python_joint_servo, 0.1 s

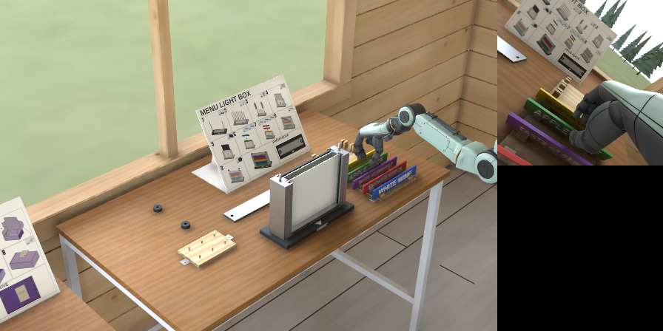R joints 83 18 81 7 -57 -11, 201 -639 68, 3 -10 -99, 28 -96 11, 25, tips 20 34 149, 31 78 150, 9 78 150, -13 48 80. Torso joints 775. Base. Camera 1550 1085 1344, -39 -76 -52, -89 46 -1
arm.servo_j([1.448, 0.320, 1.413, 0.128, -0.989, -0.186])
arm.gripper.move(0.025)
arm.move_thumb(0.020, 0.034, 0.149)
arm.move_index(0.031, 0.078, 0.150)
arm.move_middle(0.009, 0.078, 0.150)
arm.move_ring(-0.013, 0.048, 0.080)
torso.move(0.775)
base.move(0.000, 0.000, 0.000)

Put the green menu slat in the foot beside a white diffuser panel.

arm.servo_j([1.449, 0.312, 1.375, 0.136, -0.933, -0.196])
arm.gripper.move(0.015)
arm.move_thumb(0.020, 0.039, 0.149)
arm.move_index(0.031, 0.073, 0.150)
arm.move_middle(0.008, 0.072, 0.150)
arm.move_ring(-0.013, 0.049, 0.079)
